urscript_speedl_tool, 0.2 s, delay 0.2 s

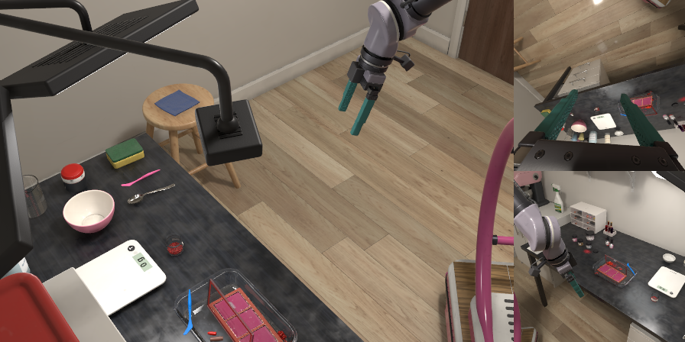R 170 877 1128, -30 95 -6, 20 0 -98, 80. Camera 1199, -3 67 74, 100 4 0

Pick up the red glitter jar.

speedl(in_tool([-0.085, 0.032, 0.119, -0.10, -0.29, 1.07]), a=5)
rq_move(0)
